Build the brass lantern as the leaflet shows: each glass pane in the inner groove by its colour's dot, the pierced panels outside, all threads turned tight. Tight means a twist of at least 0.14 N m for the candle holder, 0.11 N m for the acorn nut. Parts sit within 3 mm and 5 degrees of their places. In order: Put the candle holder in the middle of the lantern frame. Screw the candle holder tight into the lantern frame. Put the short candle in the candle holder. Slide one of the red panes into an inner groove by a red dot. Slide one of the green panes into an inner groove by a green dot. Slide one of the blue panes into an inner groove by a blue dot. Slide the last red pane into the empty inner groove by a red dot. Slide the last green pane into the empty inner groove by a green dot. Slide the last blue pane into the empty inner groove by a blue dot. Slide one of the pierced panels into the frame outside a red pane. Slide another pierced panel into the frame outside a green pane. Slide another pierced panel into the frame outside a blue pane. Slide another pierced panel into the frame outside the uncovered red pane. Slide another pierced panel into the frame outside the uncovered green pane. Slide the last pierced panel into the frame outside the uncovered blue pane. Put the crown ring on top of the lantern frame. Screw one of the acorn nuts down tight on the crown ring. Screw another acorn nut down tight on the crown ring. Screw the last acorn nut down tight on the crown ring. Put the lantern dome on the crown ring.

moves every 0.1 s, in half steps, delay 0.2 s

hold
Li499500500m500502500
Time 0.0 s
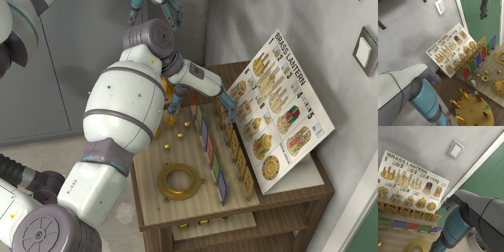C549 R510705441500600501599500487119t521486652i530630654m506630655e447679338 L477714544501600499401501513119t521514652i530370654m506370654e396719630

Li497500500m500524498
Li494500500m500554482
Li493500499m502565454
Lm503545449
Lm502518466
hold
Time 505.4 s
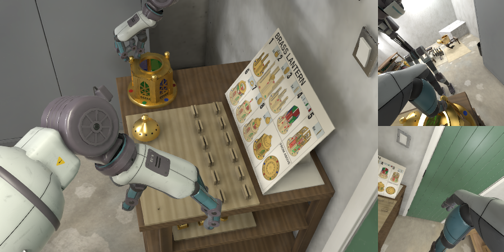C549 R494671352500600500599500486119t521486652i530630654m506630655e395632266 L459742538500600501581500559009t522462653i523422654m509445580e385649586

L496504501498394498500m500503506
L500500502497396496500m500501505e397494540
L500496502497400496500
L498496502497408496500e409484526
L496500501497416496500m499499502
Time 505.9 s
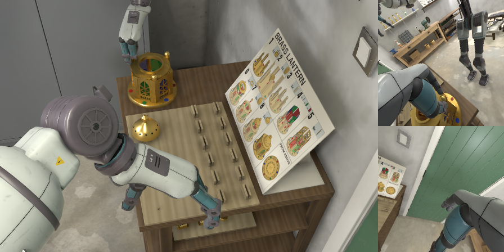C549 R493671352500600500599500486119t521486652i530630654m506630655e395632266 L459742539499600501485499599009t522463653i523420654m509447590e361648596

L500498500499424496500
L498500500500434498500m500499502e455476510
L498500500499442496500
L500500500499448496500
L498500498500452498500
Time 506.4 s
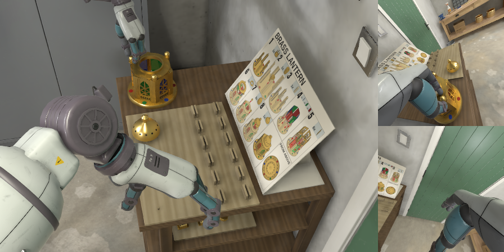C549 R493671352500600500599500486119t521486652i530630654m506630655e395632266 L459742539499600500430500571010t522463653i523420654m509446593e347643600

L500498498502454498500i500499501
L498500500502454500500
L498500500502454500500
L500502500502448498500i499499500
L500502500502442498500
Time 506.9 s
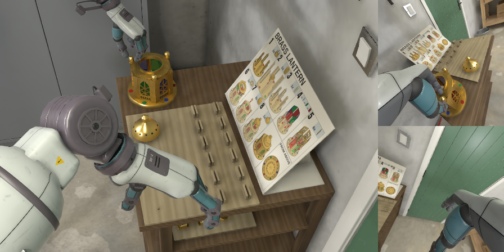C549 R493671352500600500599500486119t521486652i530630654m506630655e395632266 L458742539499600499404500529010t522463653i524421655m509446593e342643600

L500500500502438500500i499497500
L502500500502430500500
L502502500502420500500e545526492
L500502498502410500500
L500500498502400502500i500501500e592530478
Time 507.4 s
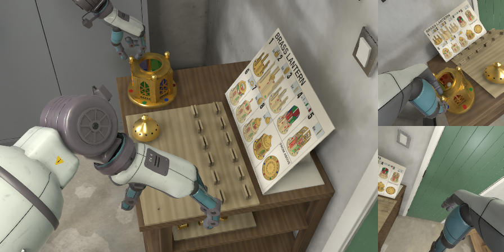C549 R493671352500600500599500486119t521486652i530630654m506630655e395632266 L458742539500600498403500474011t522463653i523419655m509446593e346651599

L500500498504394501500
L500500498505396503500e611534460
L499502496505414503500
L499500496505436505500
L497506496503452506500e552520475
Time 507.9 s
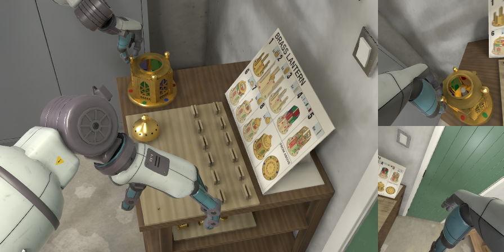C549 R493671352500600500599500486119t521486652i530630654m506630655e395632266 L458742539502600498464499407010t522463653i523420655m509446593e369659592

L498504498503460504500
L498504498501476504500
L500504498501492504500
hold
hold
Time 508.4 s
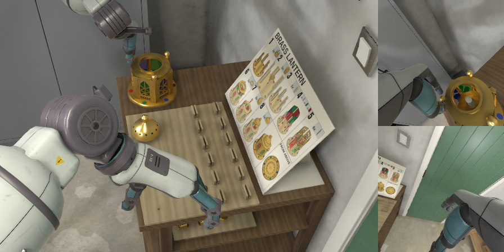C549 R493671352500600500599500486119t521486652i530630654m506630655e395632266 L458743539501600499499499400010t522463653i523420655m509446593e377663588

L498500502500502500500i500501500
L496500503500504500500t500497500i501504500
L496500503500508500500t500496500
L500500500500514500500i501504500
L500500500500524500500t500500501i500504500
